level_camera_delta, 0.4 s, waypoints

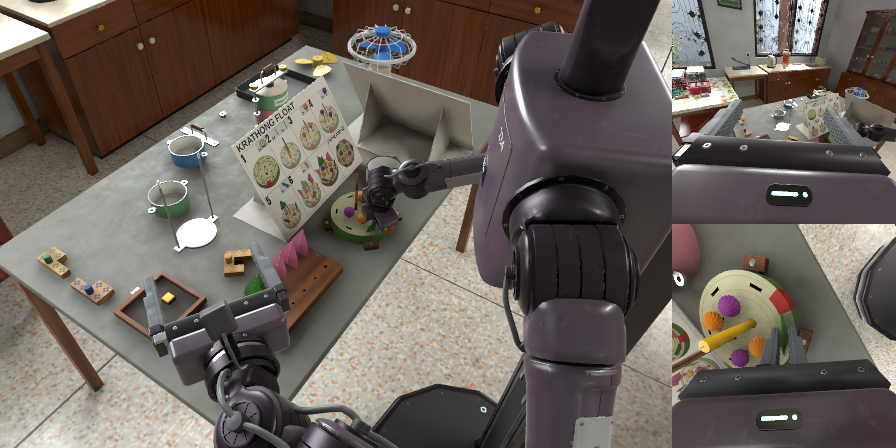R 117 977 966, 3 95 31, 43 27 -86, 10. L -144 451 368, -41 7 91, 91 0 41, 110. Base. Camera 1041, 0 71 70, 100 0 0

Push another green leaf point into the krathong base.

R500501500500500500515 L500500501500500500500 B500500500
